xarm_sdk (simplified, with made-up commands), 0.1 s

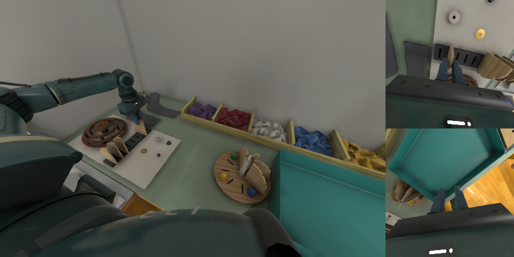R 360 -357 1101, -1 1 -100, -51 -86 0, 24. L 423 484 929, 0 0 -100, -100 0 0, 12. Base. Head 26 43. Camera 104 36 1331, 66 32 -68, 44 -90 0
right.set_servo_cartesian([360.1, -357.3, 1101.2, -180.0, 0.6, -30.4])
right.set_gripper_position(187)
left.set_servo_cartesian([422.9, 484.3, 928.8, -179.9, 0.1, -90.2])
left.set_gripper_position(89)
base.move(0.0, 0.0, 0.0)
head.move(25.9, 42.9)

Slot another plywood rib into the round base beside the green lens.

right.set_servo_cartesian([360.1, -357.4, 1101.0, -180.0, 0.6, -30.3])
left.set_servo_cartesian([422.9, 484.3, 929.0, -179.9, 0.1, -90.2])
left.set_gripper_position(4)
head.move(25.8, 42.8)
